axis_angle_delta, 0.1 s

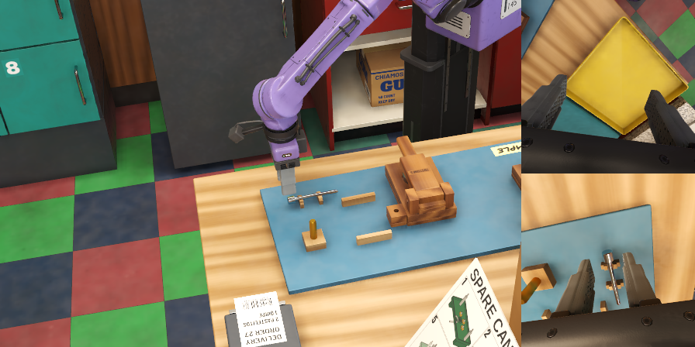R 119 -757 959, 0 1 -100, -86 51 0, 36. L 477 -79 1150, 0 0 -100, 0 100 0, 94. Base. Camera 1167 -1580 2114, -62 45 -65, 65 76 -9

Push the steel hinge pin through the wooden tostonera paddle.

right position: 0.0 -0.1 -0.6; rotation: -0.43 -0.09 0.90 0.4
left position: 0.0 0.0 0.0
base: 0.0 0.0 0.0
